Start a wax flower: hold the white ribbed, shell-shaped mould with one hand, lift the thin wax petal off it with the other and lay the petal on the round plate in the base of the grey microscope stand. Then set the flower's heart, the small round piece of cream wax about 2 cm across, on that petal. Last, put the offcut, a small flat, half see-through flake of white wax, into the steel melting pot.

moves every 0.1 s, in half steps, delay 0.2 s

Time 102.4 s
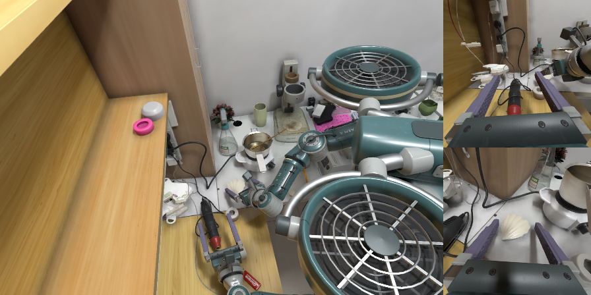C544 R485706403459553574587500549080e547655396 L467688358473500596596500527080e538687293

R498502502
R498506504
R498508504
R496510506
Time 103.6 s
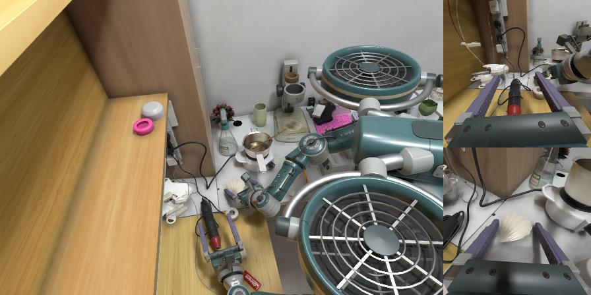C544 R484710406459553574587500549080e548658395 L467688358473500596596500527080e538687293

R500512502
R500500500
hold
hold
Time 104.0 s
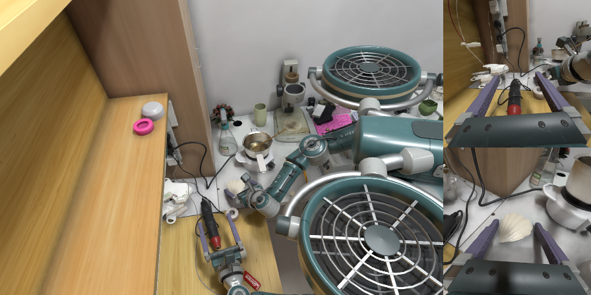C544 R484711406458553574587500549080e548658394 L467688358473500596596500527080e538687293

hold
hold
hold
R500500500500500500497
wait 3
R500498500500500500497
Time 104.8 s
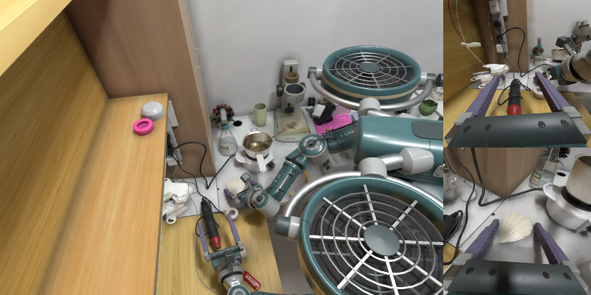C544 R483711406459553574587500549080e548658394 L467688358473500596596500527080e538687293

hold
R500500500500500500497
hold
R500500500500500500497
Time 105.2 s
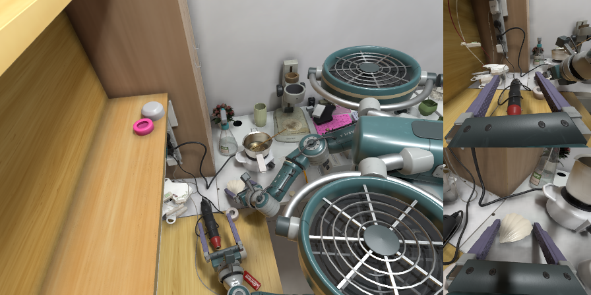C544 R483711406459553574587500549071e548658395 L467688358473500596596500527080e538687293

R500500500
R500500500500500500497
hold
hold
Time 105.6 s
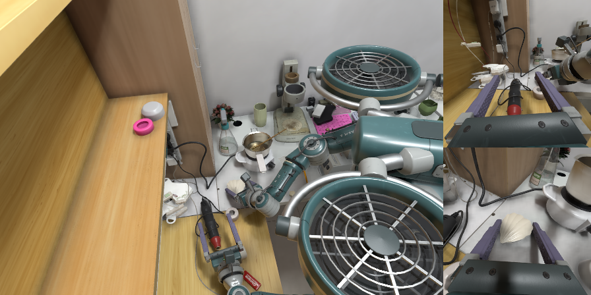C544 R483711406459553574587500549067e548658394 L467688358473500596596500527080e538687293

hold
R502494496
R502490494
R504486494
R504486494
R502490496
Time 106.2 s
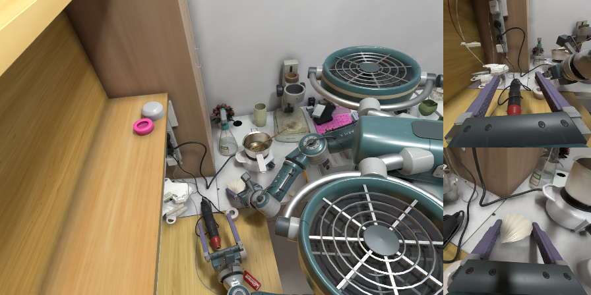C544 R484710405458553574587500549066e548657395 L467688358473500596596500527080e538687293

hold
hold
R498488488502496500500
R495474474504490502500
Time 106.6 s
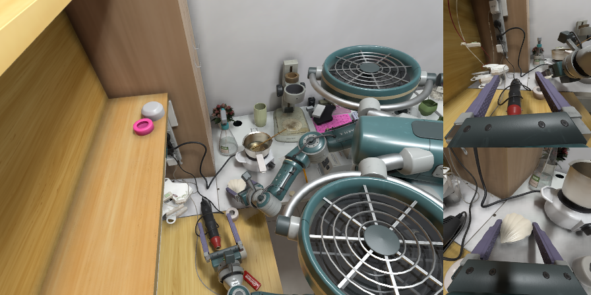C544 R484708405459553574587500549067e548657395 L467688358473500596596500527080e538687293

R490454454506482504500
R488438440510474506500
R486428428512468508500
R485422421512466510500
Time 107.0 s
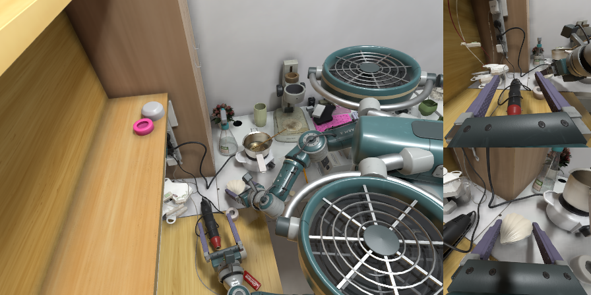C544 R483701398451550571582500557067e546653395 L467688358473500596596500527080e538687293

R483422421510468510500
R483424421510466510500
R480434429508466508500
R476450439504466506500
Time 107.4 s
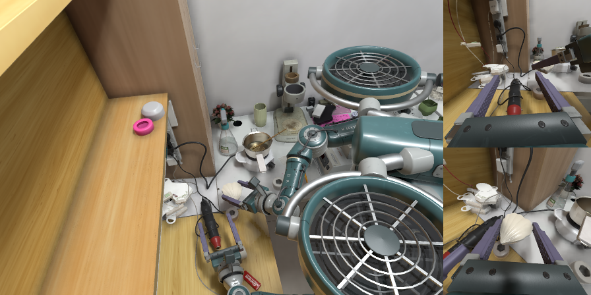C544 R480686382432541561567500574067e545645393 L467688358473500596596500527080e538687293

R468468451500464502500
R463484461498464498500
R465494465498464494500
R471502463496466490500
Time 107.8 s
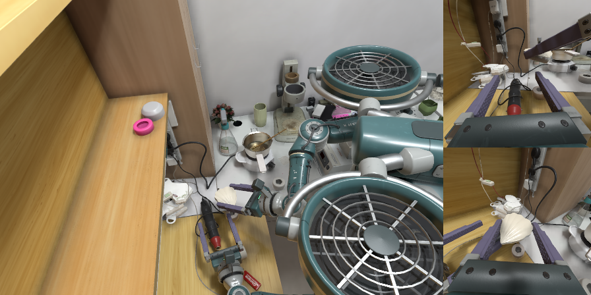C544 R474676370418537543546500589067e545640395 L467688358473500596596500527080e538687293

R477510461496466488500
R483512459496466486500
R485514461496466486500
R487512464496470486500e502490510
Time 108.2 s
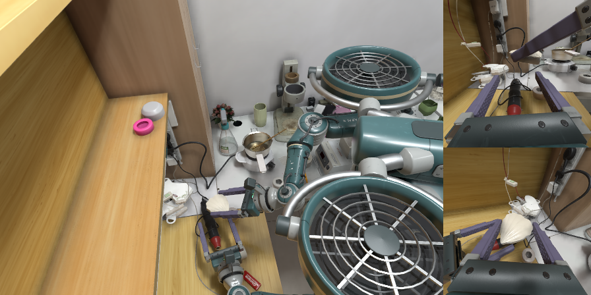C544 R469677362413544521523500597067e545639399 L467688358473500596596500527080e538687293

R489510472498478490500
R495506480498484494500
R498504490
hold
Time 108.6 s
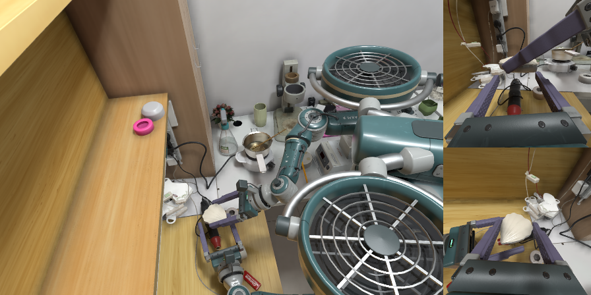C544 R466680355415552504505500600067e545638400 L467688358473500596596500527080e538687293

hold
hold
R500506500
R500512500
R500520500
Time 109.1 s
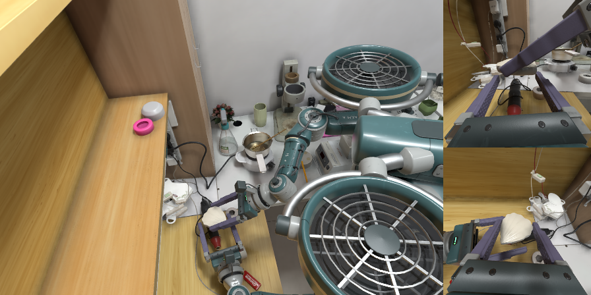C544 R466680355415552502503500600067e545638400 L467688358473500596596500527080e538687293

R500524500
R500522500
R500516500
hold
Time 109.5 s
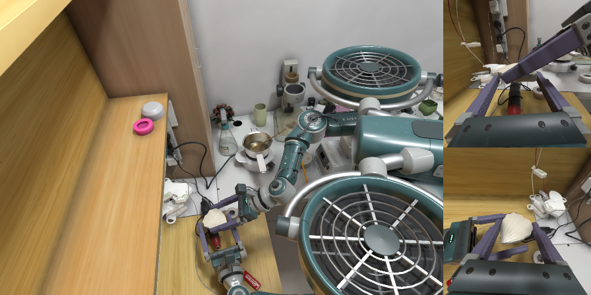C544 R466684355415552502503501600067e545640400 L467688358473500596596500527080e538687293

hold
hold
L500500500500500500470
hold
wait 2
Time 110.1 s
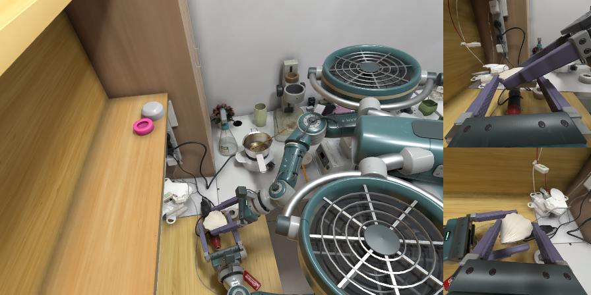C544 R466686355415552502503500600067e545641400 L467688358473500596596500527080e538687293

hold
hold
hold
hold
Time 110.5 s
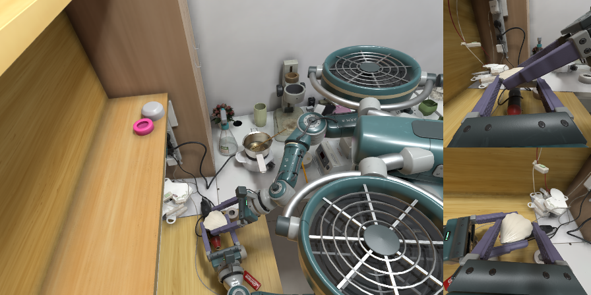C544 R466686355415552502503500600067e545641400 L467688358473500596596500527067e538687293

hold
hold
R500500500500500500510
hold
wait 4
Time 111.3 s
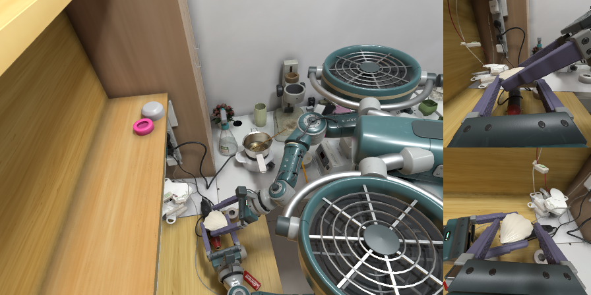C544 R466686355415552502503500600077e545641400 L467688358473500596596500527067e538687293

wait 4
R500500500500498500500
R500500500500494502500
R500498500500488504500
R502496498500482504500
R502496498500478506500
R502496498500476506500
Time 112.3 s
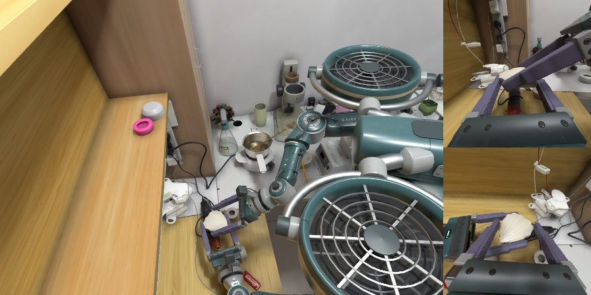C544 R466685355414551497497501600077e546641403 L467688358473500596596500527067e538687293

R502498498500480506500
R502496498500486504500
R502498498500492502500
hold
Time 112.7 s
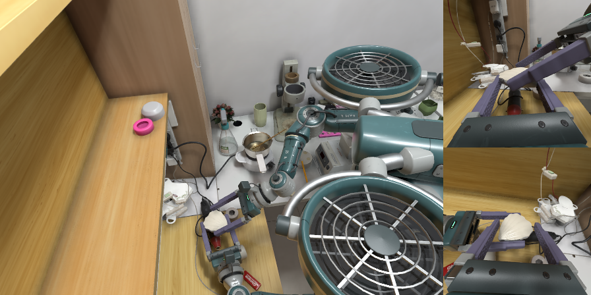C544 R467685354413547484482500598077e547641409 L467688358473500596596500527067e538687293

R500500500500498500500
hold
hold
R500500500500500500497
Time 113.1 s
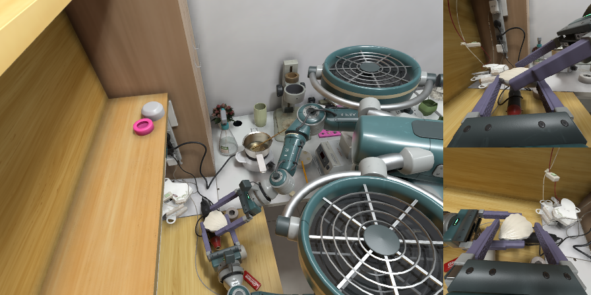C544 R467684354414547482479500598077e547641410 L467688358473500596596500527067e538687293

R500500500500500500496
hold
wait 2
R498500500500500500497
hold
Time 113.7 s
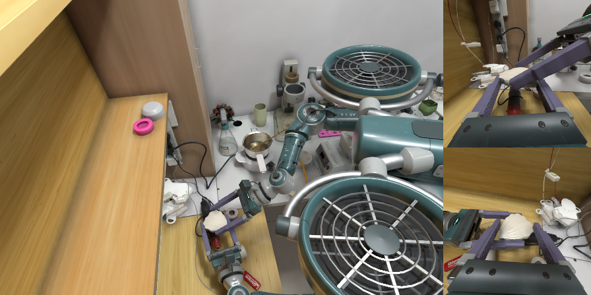C544 R467684354414547481479500598073e547641410 L467688358473500596596500527067e538687293

R500500500500500500497
hold
hold
R500500500500500500496
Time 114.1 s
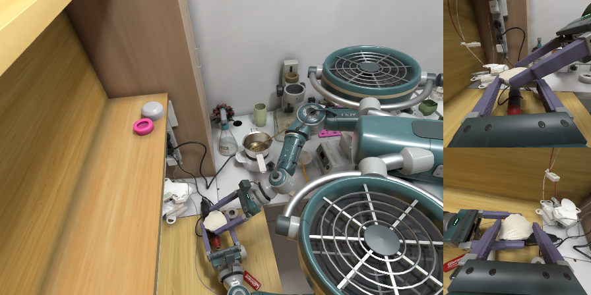C544 R467684354414547482479500598069e547641410 L467688358473500596596500527067e539687293

R500500500500500500509
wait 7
R500496500
R500492500
R502486500
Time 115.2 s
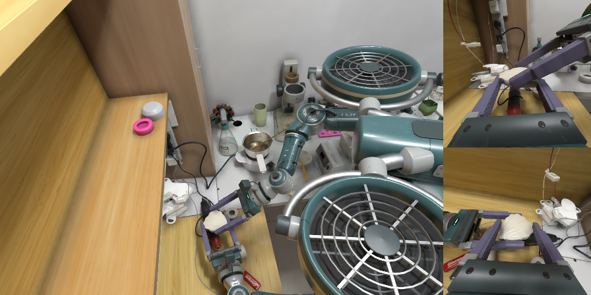C544 R467684354414547482479500598069e547641410 L467688358473500596596500527067e538687293

R502478500
R504470502
R506474502
R504480500
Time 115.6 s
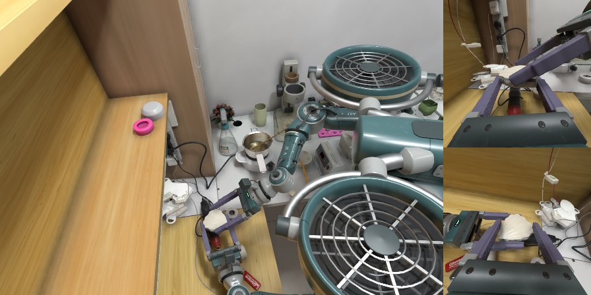C544 R467681354414547482479500598069e547638411 L467688358473500596596500527067e538687293

hold
R500496500
hold
hold
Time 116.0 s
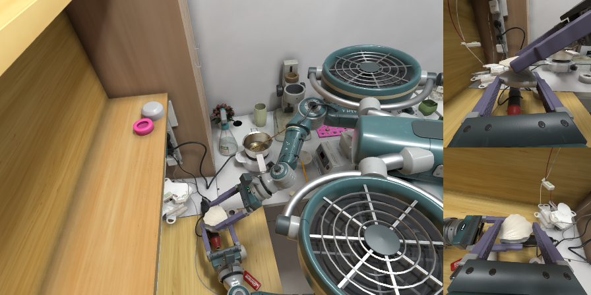C544 R468678354414547482479500598069e548636411 L467688358473500596596500527067e538687293

hold
R500498500 L500496500
R500490500e500488498 L500488500e500490500
R500478500e500474498 L500478500e500478500
R500466500e500462498 L500466500e500464500
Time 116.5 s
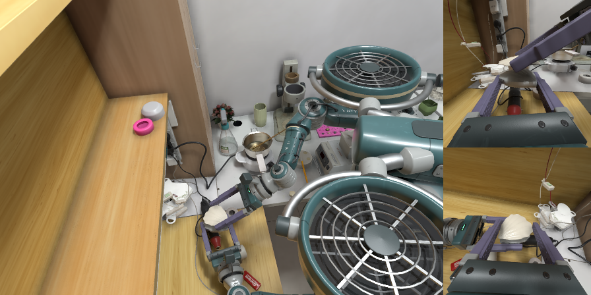C544 R468677354414547482479500598069e548636412 L467687358473500596596500527067e538687293

R500456500e500456500 L500454500e500458500
R500444500e500450500 L500444500e500454498
R500446500e500450500 L500446500e500454498
R500450500e500452500 L500450500e500454498
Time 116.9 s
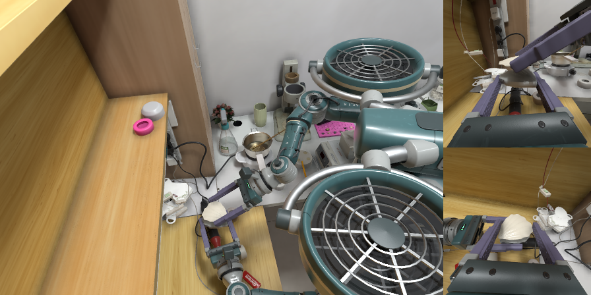C544 R468669354414547482479500598069e548626412 L467679358473500596596500527067e538678293

R500454500e500454500 L500454500e500454500
R498454500e500456500 L500456500e500456500
R498458500e500458500 L500458500e500456502
R500456500e500456500 L500454500e500456500
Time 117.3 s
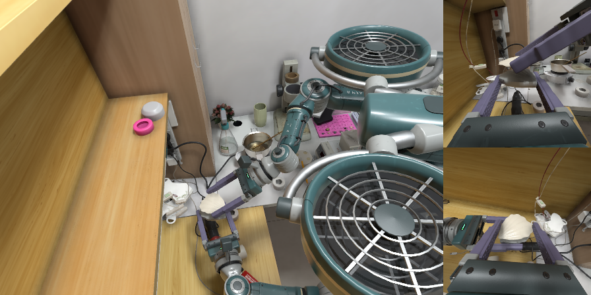C544 R468659354414547482479500598069e548617412 L467669358473500596596500527067e538669293

R500458500e500456500 L500456500e500456500
R500458500e500456500 L500458500e500456500
R500456500e500456500 L500456500e500454500
R500454500e500454500 L500454500e500454500
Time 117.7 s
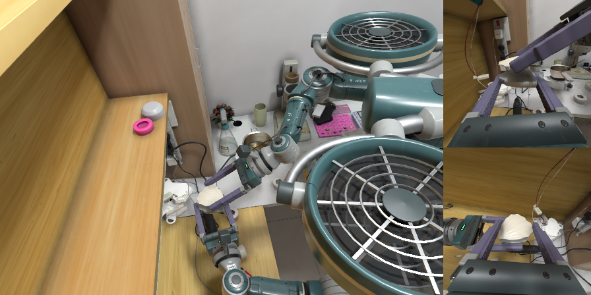C544 R468650354414547482479500598069e548608411 L467660358473500596596500527067e538660293

R500456500e500454500 L498456500e500456500
R500458500e500458500 L498458500e500458500
R500460500e500460500 L500460500e500458500
R500462500e500460500 L500460500e500456502
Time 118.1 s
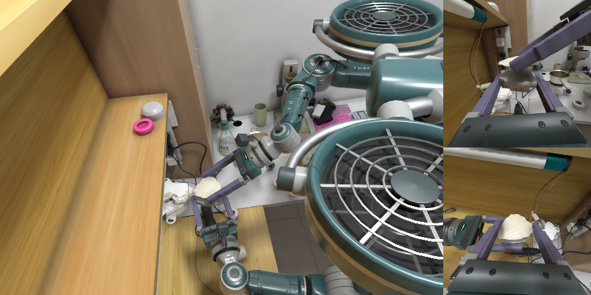C544 R468641354414547482479500598069e548599411 L467651358473500596596500527067e538651293

R500468502e500464500 L500468500e500456502
R500480500e500478498 L500480500e500470502
Re500490500
hold
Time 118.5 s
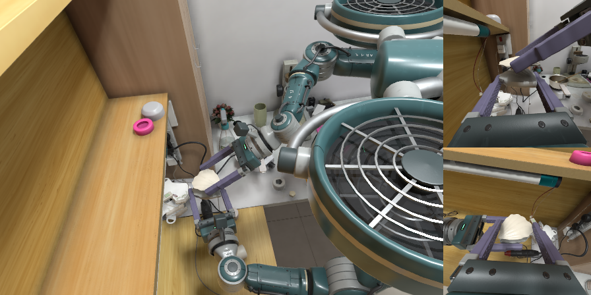C544 R468633354414547482479500598069e548592411 L467644358473500596596500527067e538643293

hold
hold
R506496514500504504500
R513494532498510508500
